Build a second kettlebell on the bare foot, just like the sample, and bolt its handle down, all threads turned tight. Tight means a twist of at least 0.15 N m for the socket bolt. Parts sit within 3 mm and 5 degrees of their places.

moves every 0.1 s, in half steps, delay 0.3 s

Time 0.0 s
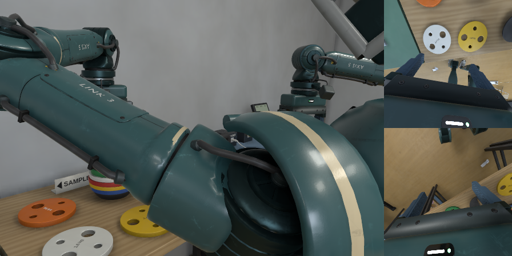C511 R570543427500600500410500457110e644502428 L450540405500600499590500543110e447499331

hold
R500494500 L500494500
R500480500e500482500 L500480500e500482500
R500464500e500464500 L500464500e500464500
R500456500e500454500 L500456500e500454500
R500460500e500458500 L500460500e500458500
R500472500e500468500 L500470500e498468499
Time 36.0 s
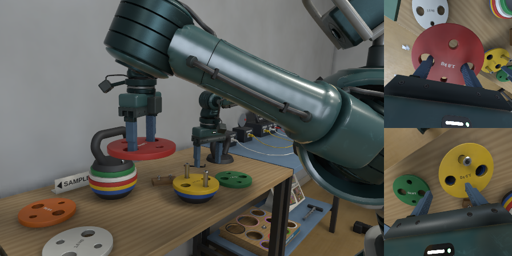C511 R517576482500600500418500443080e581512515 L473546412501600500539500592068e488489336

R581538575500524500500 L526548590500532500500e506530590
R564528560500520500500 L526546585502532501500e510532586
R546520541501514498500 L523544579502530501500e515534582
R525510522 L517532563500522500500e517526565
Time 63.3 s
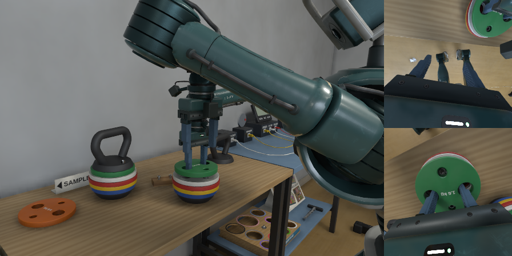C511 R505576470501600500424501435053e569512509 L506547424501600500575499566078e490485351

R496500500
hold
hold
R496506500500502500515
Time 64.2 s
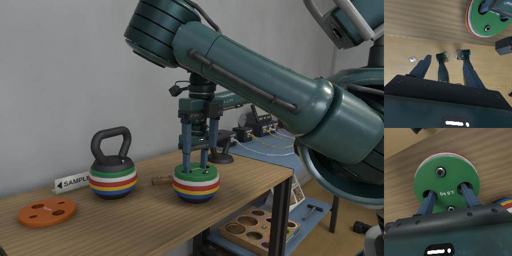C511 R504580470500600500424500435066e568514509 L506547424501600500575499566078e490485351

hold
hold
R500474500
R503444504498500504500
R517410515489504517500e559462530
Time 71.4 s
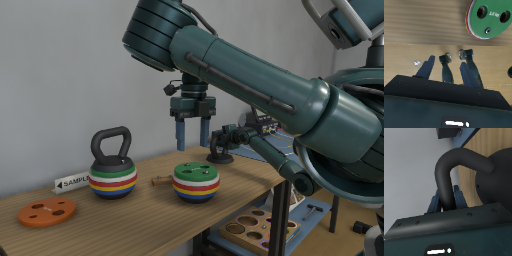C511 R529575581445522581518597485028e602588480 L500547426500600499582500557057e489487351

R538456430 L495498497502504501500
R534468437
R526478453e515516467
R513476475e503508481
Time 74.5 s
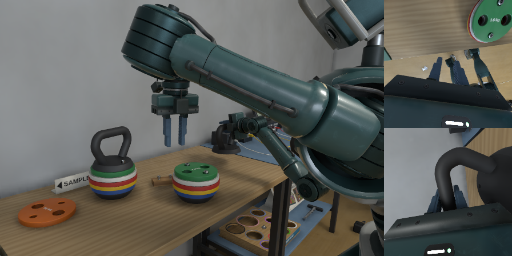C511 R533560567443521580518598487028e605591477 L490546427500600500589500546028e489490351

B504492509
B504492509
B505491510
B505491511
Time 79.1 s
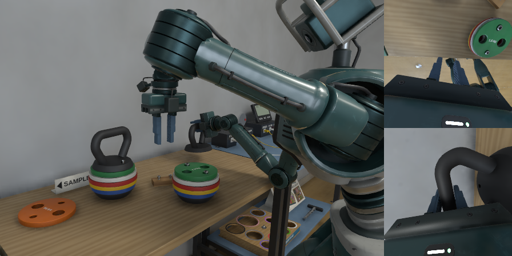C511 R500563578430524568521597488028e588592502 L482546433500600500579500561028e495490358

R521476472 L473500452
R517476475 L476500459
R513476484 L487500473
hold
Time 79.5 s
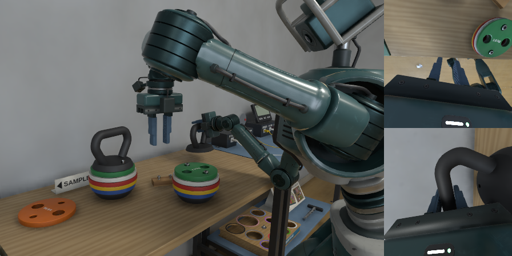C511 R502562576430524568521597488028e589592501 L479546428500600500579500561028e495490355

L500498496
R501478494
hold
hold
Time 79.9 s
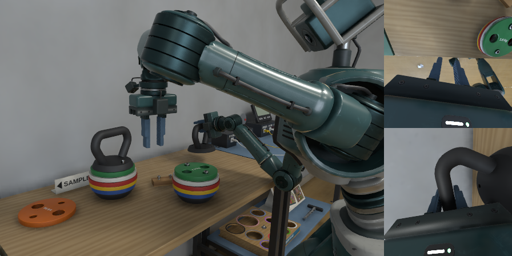C511 R504562574430523568521597488028e591593499 L477546424500600500579500561028e496491351

R502478492
R502480492
hold
R501478494
hold
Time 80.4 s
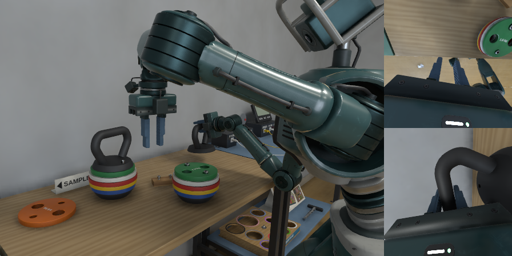C511 R504562574430523568521597488028e591593499 L476546424500600500579500561028e496491351

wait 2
B501498501
B502495502
B502492502
B502491502
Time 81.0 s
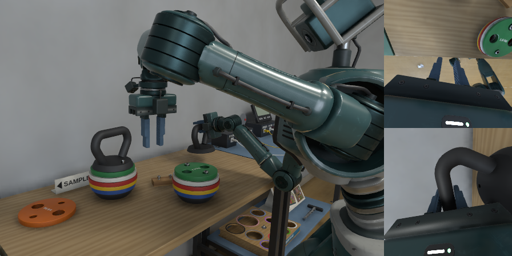C511 R504562574430523568521597488028e591593499 L476546424500600500579500561028e496491351

B502491502
B503492503
B502493502
B502496501
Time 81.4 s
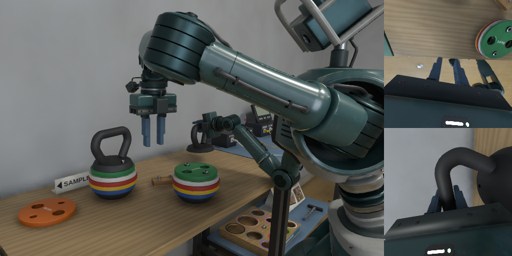C511 R503562577430523568521597488028e590593502 L476546427500600500579500562028e496491353

hold
L503498495
L503498495500500500500
hold
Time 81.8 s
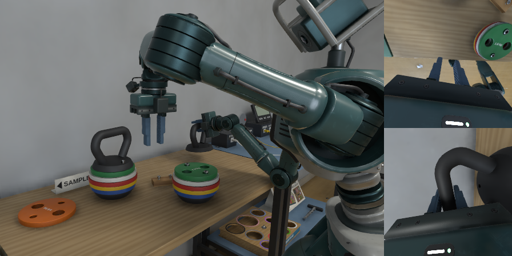C511 R502562579430523567521597488028e590593505 L476546429500600500578500562028e496491356

hold
hold
R503486495500500500500
hold
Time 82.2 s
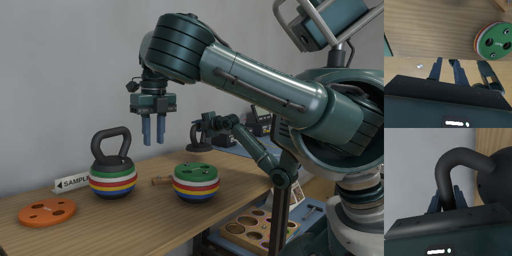C511 R502562579430523567521597488028e590593505 L476546429500600500578500562028e496491356

hold
hold
hold
hold
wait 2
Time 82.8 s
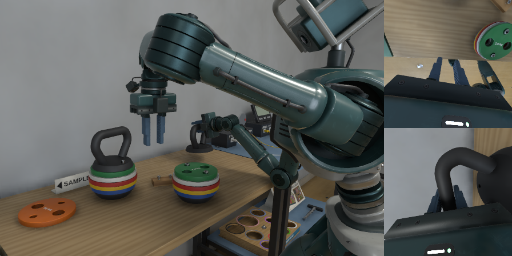C511 R502564579430524567522597487028e590593504 L476546429500600500578500562028e496491356

hold
hold
R503486495500500500500
hold
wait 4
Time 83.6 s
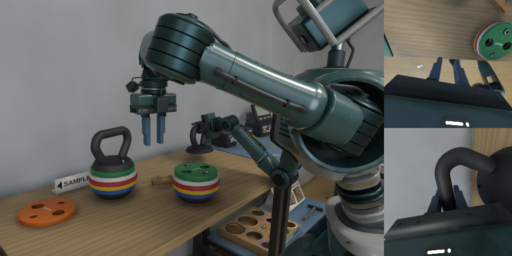C511 R502565579430525567522597486028e590593504 L476546429500600500578500562028e496491356

B502499497
B504498492
B506498488
B506498487
B505498491
hold
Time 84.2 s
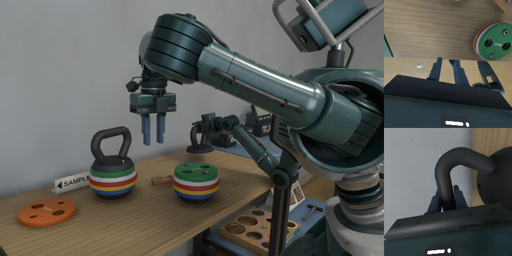C511 R502564580431525568522597486028e590593505 L475546430500600500579500562028e495491357

hold
R504476493502500501500
hold
hold
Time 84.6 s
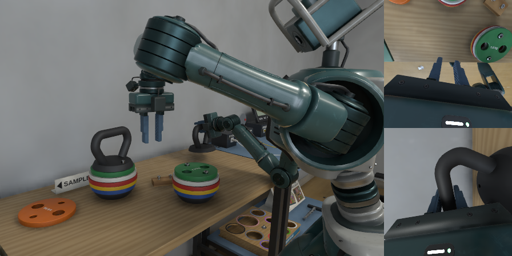C511 R505565584433525569522597486028e591593506 L474546435500600500580500559028e491491361

hold
R503486495500500500500
hold
hold
hold
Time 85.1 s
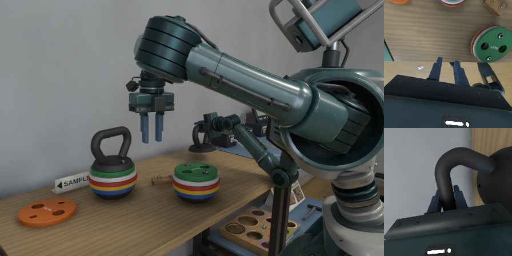C511 R505565584433525569522597486028e591593506 L474546435500600500580500559028e492491361

hold
hold
hold
hold
hold
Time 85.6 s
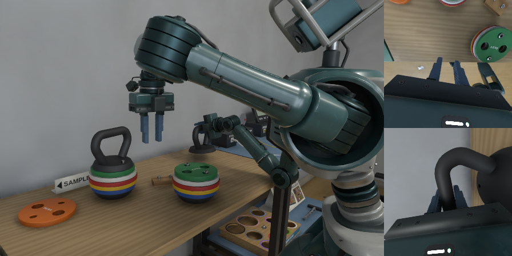C511 R505566584433526569522596485028e591593506 L474546435500600500580500559028e492491361

hold
R503486495500500500500
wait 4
R522474491
R547470488
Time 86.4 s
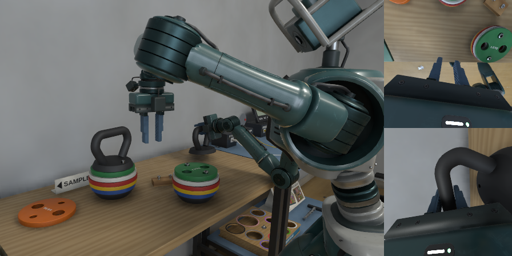C511 R505567584433527569523596484028e591593506 L474546435500600500580500559028e492491361

R571464480
R579458468
R565444448
R538432430502500501500e512508477
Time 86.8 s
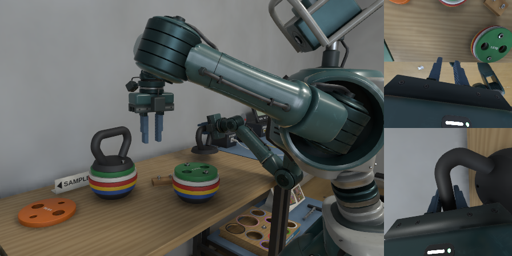C511 R511566583433527569523596484028e595594505 L474546435500600500580500559028e492491361

R506424418e474510480
R483428415e453510487
R457448422e439510487
R439472435e438510480
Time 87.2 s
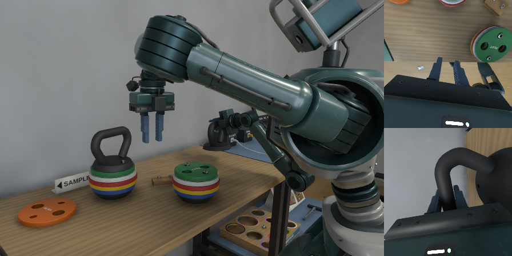C511 R522558573434528569523596484028e604594502 L474546435500600500580500559028e492491361

R425500457e450508475
R428518479e463506476
R444524492e474506485
R462512494e481506493
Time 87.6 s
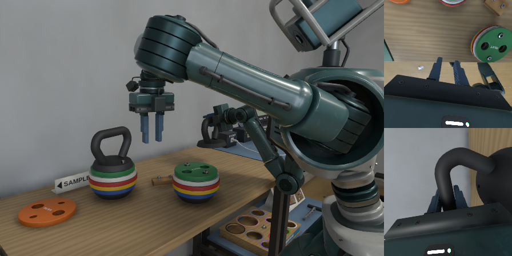C511 R512553559434527570523596485028e593595497 L474546435500600500580500559028e491491361

R481496493
hold
hold
hold
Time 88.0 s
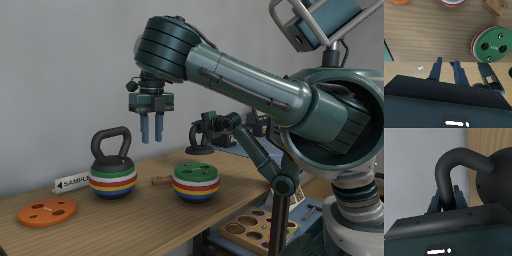C511 R501560558433527569523596484028e588596493 L474546435500600500580500559028e491491361

hold
B500499503
B499496507
B498494511
B498492514
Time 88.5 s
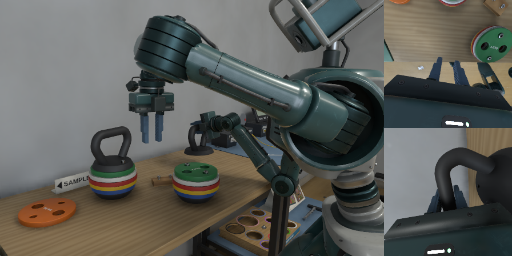C511 R501561558433528569523596484028e587596493 L474546435500600500580500559028e492491361

B498492514
B498493513
B498495509
R505478496 B499498505
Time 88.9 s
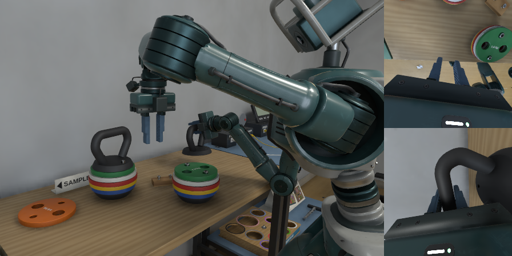C511 R498560557431528567524596485028e586596495 L475546433500600500578500562028e494491360

hold
hold
hold
hold
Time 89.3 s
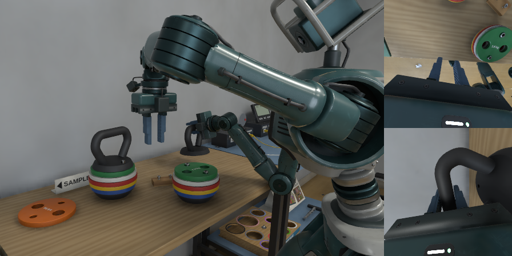C511 R496560557429528565524596485028e586596496 L476546432500600500577500564028e498491359

R505488496500500500500
hold
hold
R503478495
hold
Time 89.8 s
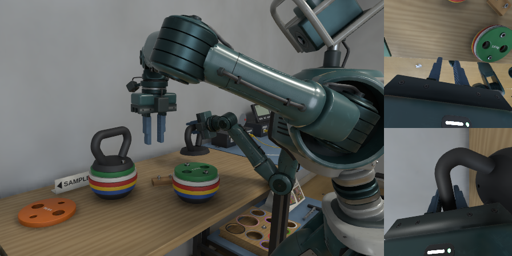C511 R496561557429528565524596485028e586596496 L476546432500600500577500564028e498491359

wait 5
R505486496500500500500
hold
hold
R503480495
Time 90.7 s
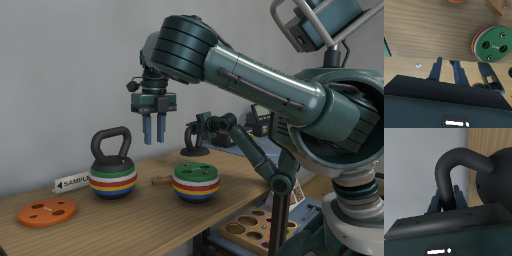C511 R496561557430529565525596485028e586596496 L476546432500600500577500564028e498491359

R503480495500500500500
R507482499
R520482510
R535486524
R548490538
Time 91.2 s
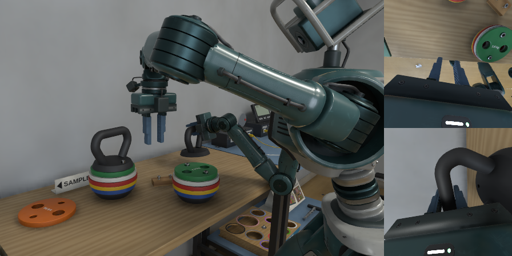C511 R496562557430530565526595484028e586596496 L476546432500600500577500564028e498491359

R552494547
R544488550
R530480542
R519466530
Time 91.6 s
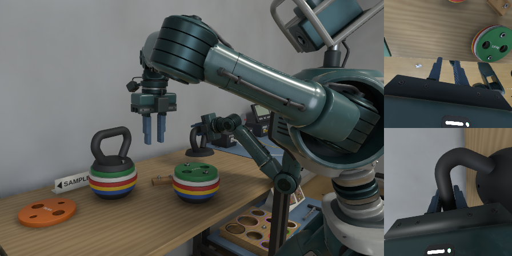C511 R503564563430530565525595483028e592596499 L476546432500600500577500564028e498491359

R511460514
R506464501
R505474496
hold
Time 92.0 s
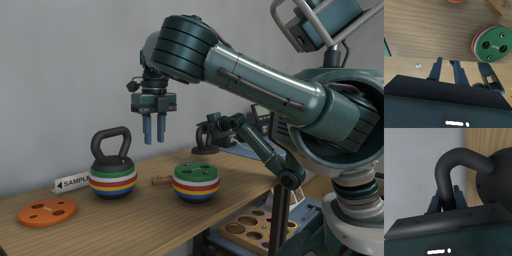C511 R508564573430530565526595484028e598594506 L476546432500600500577500564028e498491359

hold
hold
hold
R505482496
hold
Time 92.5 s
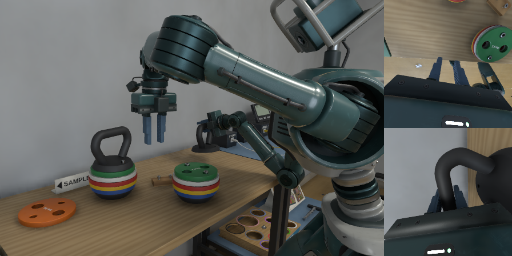C511 R508562573430530565525595484028e597594508 L476546432500600500577500564028e498491359

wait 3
B500500501
B499500504
B498499507
B498499510
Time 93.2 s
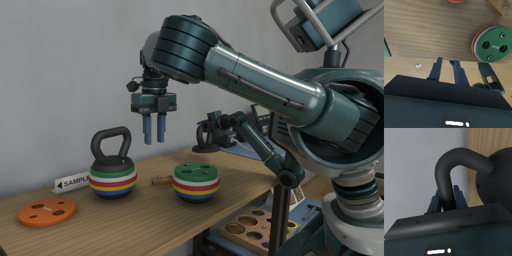C511 R509563573430530565526595484028e598594508 L476546432500600500577500564028e498491359

B498498513
B497498515
B497498516
R504480493 B496498517
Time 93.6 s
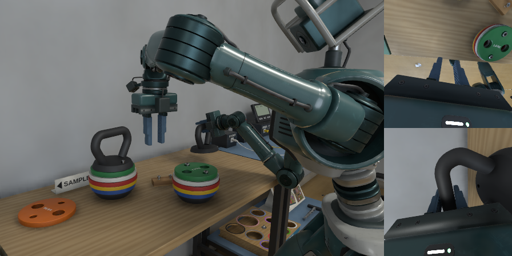C511 R506563572429530564526595484028e597594508 L477546429500600500575500566028e499491358

B496498517
B497498516
B497498515
B498499513
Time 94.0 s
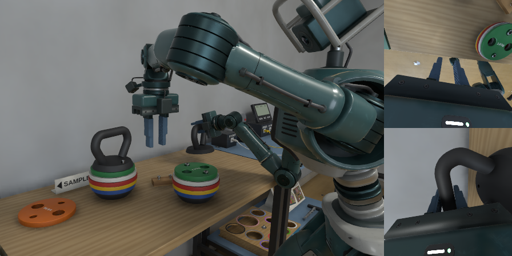C511 R501563568426530560527595486028e594594509 L478546424500600500572500569028e504491354

B498499510
B499499507
hold
hold
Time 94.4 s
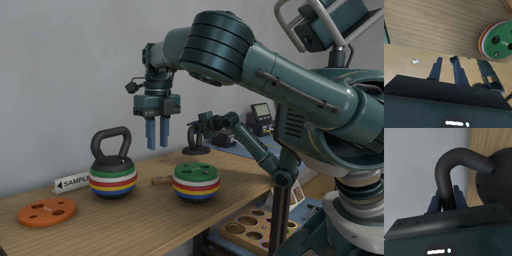C511 R496563564423530557527595487028e592594509 L480546420500600500569500572028e509491351

hold
R505486496501500498500
hold
R503484495500500500500
R504480493
